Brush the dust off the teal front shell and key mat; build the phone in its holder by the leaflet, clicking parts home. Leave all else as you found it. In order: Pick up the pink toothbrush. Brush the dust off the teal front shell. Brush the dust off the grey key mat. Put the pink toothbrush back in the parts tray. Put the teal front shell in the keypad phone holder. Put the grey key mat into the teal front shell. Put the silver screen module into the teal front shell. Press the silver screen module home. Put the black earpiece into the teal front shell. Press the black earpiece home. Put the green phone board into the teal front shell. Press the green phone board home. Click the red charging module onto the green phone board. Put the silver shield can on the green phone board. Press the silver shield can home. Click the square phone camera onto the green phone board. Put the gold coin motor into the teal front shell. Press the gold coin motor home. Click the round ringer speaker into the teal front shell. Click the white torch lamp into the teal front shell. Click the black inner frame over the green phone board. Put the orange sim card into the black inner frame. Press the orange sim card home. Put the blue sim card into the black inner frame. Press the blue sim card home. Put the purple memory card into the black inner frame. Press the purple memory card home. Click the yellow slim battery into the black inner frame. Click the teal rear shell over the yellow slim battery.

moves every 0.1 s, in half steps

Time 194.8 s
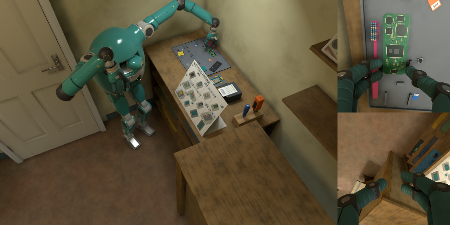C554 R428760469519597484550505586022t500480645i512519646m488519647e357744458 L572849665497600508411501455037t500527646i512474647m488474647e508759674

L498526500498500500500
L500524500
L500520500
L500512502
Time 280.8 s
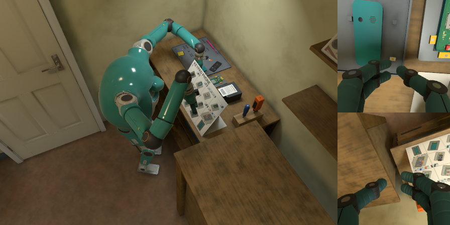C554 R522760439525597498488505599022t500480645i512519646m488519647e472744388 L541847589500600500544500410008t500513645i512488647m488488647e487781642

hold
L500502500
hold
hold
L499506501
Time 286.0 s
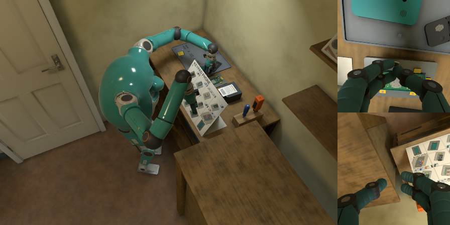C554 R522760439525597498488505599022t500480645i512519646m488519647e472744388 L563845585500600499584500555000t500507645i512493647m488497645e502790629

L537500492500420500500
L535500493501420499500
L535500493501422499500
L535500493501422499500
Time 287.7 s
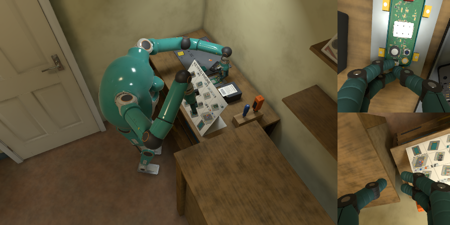C554 R522760439525597498488505599022t500480645i512519646m488519647e472744388 L586850580501600499446501584000t500507645i512493647m488497645e516794608

L500502500500492500500
L500506500500486500500
L501508501500484500500
L500510503501484499500
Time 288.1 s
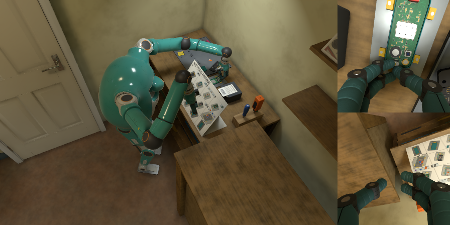C554 R522760439525597498488505599022t500480645i512519646m488519647e472744388 L586851580501600499439501579000t500507645i512493647m488497645e516795608

L499508501501490499500
L500506500500496500500
L500504500
L500504500
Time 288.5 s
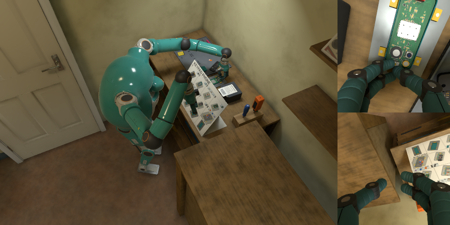C554 R522760439525597498488505599022t500480645i512519646m488519647e472744388 L586852581501600499435501576000t500507645i512493647m488497645e515796608

L500504500
L500504500
L499506499
L499510499
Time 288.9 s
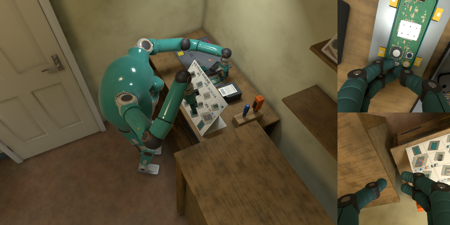C554 R522760439525597498488505599022t500480645i512519646m488519647e472744388 L586853581501600499435502576000t500507645i512493647m488498645e515796608

L500512500
L500516500
L500516500
L499516501
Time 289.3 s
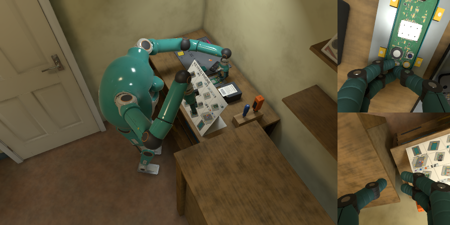C554 R521760439525597498488505599022t500480645i512519646m488519647e472744388 L586853581502600499435502576000t500507645i512494646m488498645e515796608

hold
hold
L499510501
L499504501
L500502500
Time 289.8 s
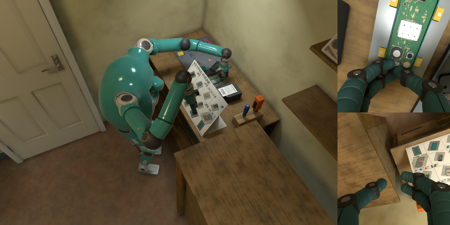C554 R522760439525597498488505599022t500480645i512519646m488519647e472744388 L586853581501600499435502576000t500507645i512494646m488498645e515796608

L500500500
Lt500497498i500503498m500500499
Lt500502500i500498500m500494501
L500500500t500506500i500495500m500491501
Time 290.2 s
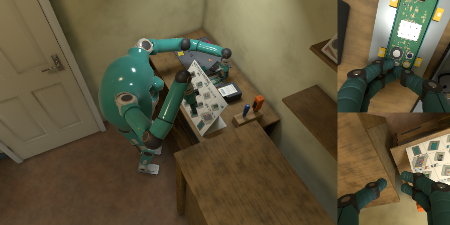C554 R522760439525597498488505599022t500480645i512519646m488519647e472744388 L586853581501600499435501576000t500507645i512494646m488496645e515796608

Lt500506501i500494500m500491501
hold
L500498500
L500490500
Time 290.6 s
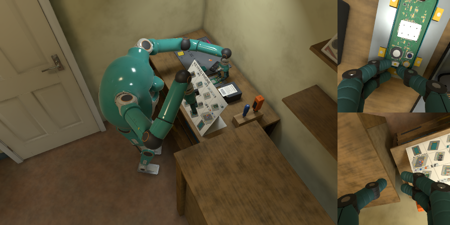C554 R522760439525597498488505599022t500480645i512519646m488519647e472744388 L586853581501600499435501576008t500513645i512488646m488488646e515796608

L501482501
L511480511
L520482520
L518488518
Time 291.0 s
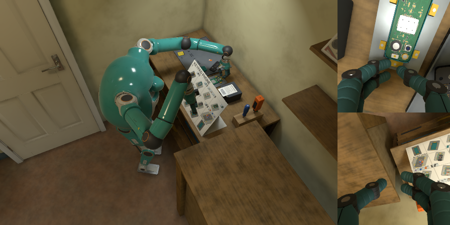C554 R522760439525597498488505599022t500480645i512519646m488519647e472744388 L588848583501600499435502576008t500513645i512488646m488488646e517793607

L514496514
hold
hold
hold
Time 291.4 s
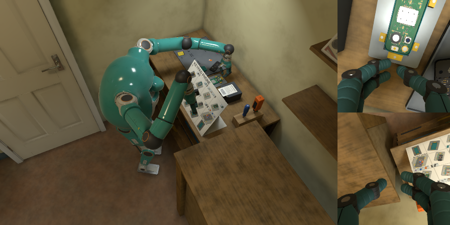C554 R522760439525597498488505599022t500480645i512519646m488519647e472744388 L590848585501600499435501576008t500513645i512488646m488488646e517792606

L494488520500498500500t500509500i500491500m500491500
L487474541500494500500t500515500i500485500m500485500
L477476571500486500500t500514500
L467490595501482501500
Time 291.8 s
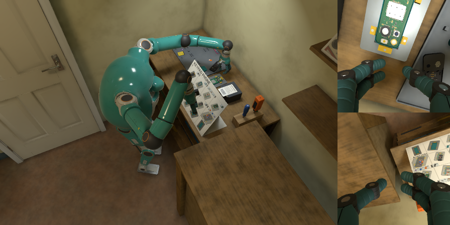C554 R522760439525597498488505599022t500480645i512519646m488519647e472744388 L587844593501600499432501573032t500525646i512476646m488476646e514790613

L465502606501482501500
L467508600500482503500
L476518572500488503500
L487524541500494500500
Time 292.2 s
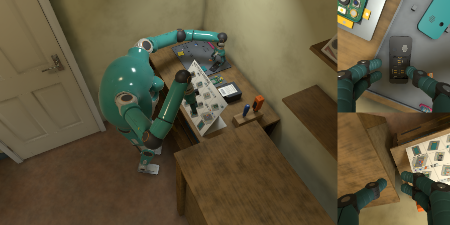C554 R522760439525597498488505599022t500480645i512519646m488519647e472744388 L581845614500600500423500564038t500528646i512473646m488473646e506790624

L494518517
hold
hold
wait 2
L500506500
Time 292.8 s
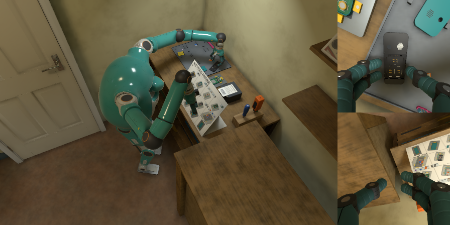C554 R522760439525597498488505599022t500480645i512519646m488519647e472744388 L580848616500600500423500563038t500528646i512473646m488473646e505791625

L500512500
L500520500500498500500
L500522500
L500524500
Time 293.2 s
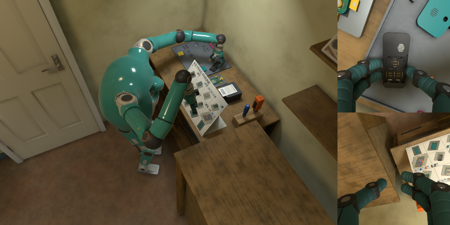C554 R522760439525597498488505599022t500480645i512519646m488519647e472744388 L580851616500600500422500563038t500528646i512473646m488473646e505792624

L500522500
L499518501
L500512500499500499500
L500506500
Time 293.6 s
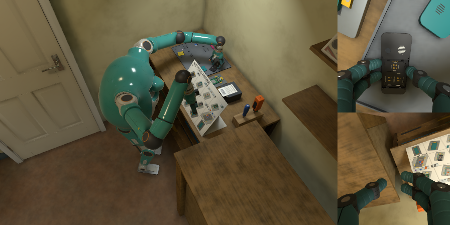C554 R522760439525597498488505599022t500480645i512519646m488519647e472744388 L580855616501600499422501563039t500528646i512473646m488473646e505794624

hold
hold
Lt500496500i500504500m500504500
Lt500495500
Lt500495500i500504500m500504500
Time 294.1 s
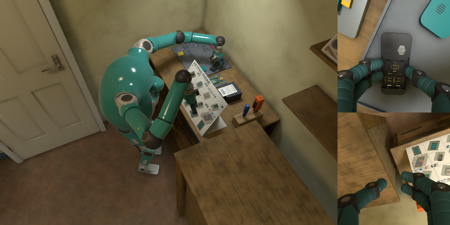C554 R522760439525597498488505599022t500480645i512519646m488519647e472744388 L580855616501600499422501563034t500526646i512475646m488475646e505794624

Lt500495500i500504500m500504500
Lt500495500i500505500m500504500
Lt500495500m500505500
Lt500500499i500505500m500505500
Lt500496498i500502499m500502499
Lt500493498i500504499m500504499
Lt500492498
Li500504499m500504499
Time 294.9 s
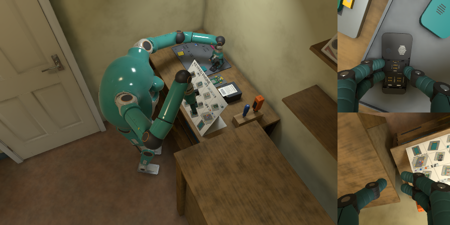C554 R522760439525597498488505599022t500480645i512519646m488519647e472744388 L580855616501600499422502563030t500524646i512478647m488478647e505794624

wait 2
L500500500
L500494500
L500488500
L500482500
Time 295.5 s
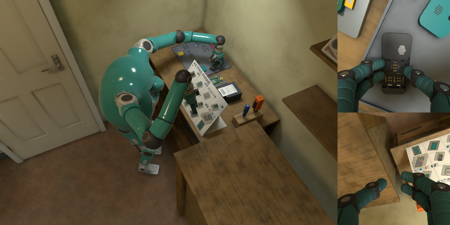C554 R522760439525597498488505599022t500480645i512519646m488519647e472744388 L580853616501600499422501563030t500524646i512477647m488478647e505793624

L500480500
L500480500
L500486500
L500492500
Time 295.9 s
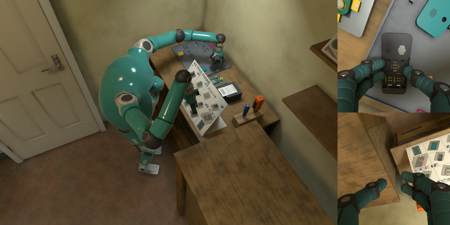C554 R522760439525597498488505599022t500480645i512519646m488519647e472744388 L580850616501600499422501563030t500524646i512477647m488478647e505792625

L500496500
hold
hold
L501494499
L500488494500504500500
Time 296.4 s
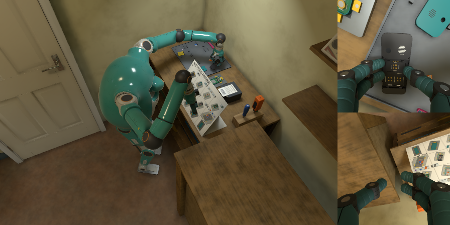C554 R522760439525597498488505599022t500480645i512519646m488519647e472744388 L580849616501600499422501563030t500524646i512477647m488478647e505791625

L497484486500524500500
L496486479499548501500
L494490475500566503500
L494494472500576500500
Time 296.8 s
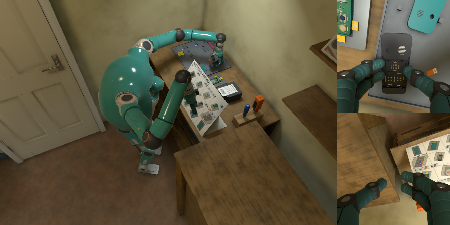C554 R522760439525597498488505599022t500480645i512519646m488519647e472744388 L579846612500600499446501584030t500524646i512477647m488478647e505790625

L494496469500580500500
L493498470500580500500
L494498472500580500500
L494498472500580500500
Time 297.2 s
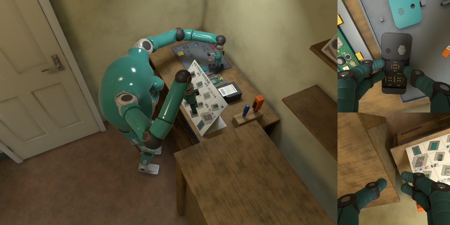C554 R522760439525597498488505599022t500480645i512519646m488519647e472744388 L578845605501600500504500600030t500524646i512477647m488478647e505789625

L494498472499580501500
L494498472499580501500
L494498469500580500500
L493500470500580500500
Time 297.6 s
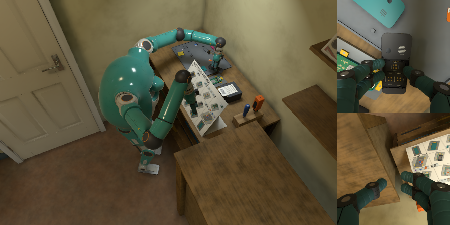C554 R522760439525597498488505599022t500480645i512519646m488519647e472744388 L576845599501600500560500580030t500524646i512477647m488478647e506788625

L494502472499580501500
L494500472497580500500
L496500470499580499500
L494500472500580500500
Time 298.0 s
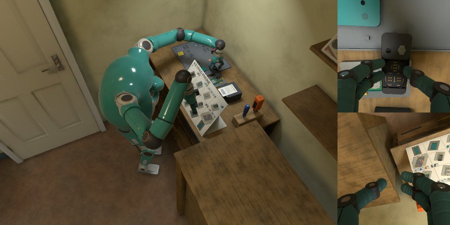C554 R522760439525597498488505599022t500480645i512519646m488519647e472744388 L575845592501600499595500531030t500524646i512477647m488478647e507788624

L494500469500580500500
L493502470500580500500
L494502472500580500500
L494502472499580499500
